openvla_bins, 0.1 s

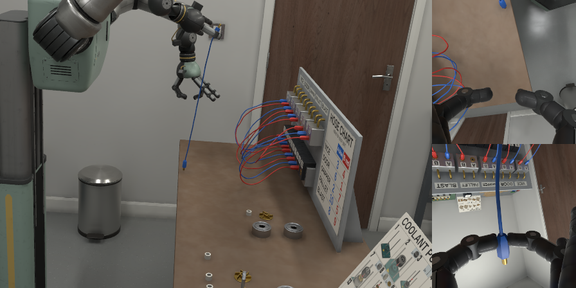R 2 -356 1818, 72 28 63, -49 -44 75, 8, tips 0 -15 127, 23 87 141, 0 10 130, -23 78 145. L -98 -170 2116, 5 95 32, -94 -6 33, 26, tips 0 22 129, 23 -101 130, 0 -21 131, -23 -103 129. Base. Camera 818, 9 -94 -34

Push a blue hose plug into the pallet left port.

127 143 126 125 132 134 0 128 128 128 128 128 128 128 128 128 128 128 128 128 128 128 128 128 128 52 128 128 128 128 128 128 128 128 128 128 128 128 128 128 128
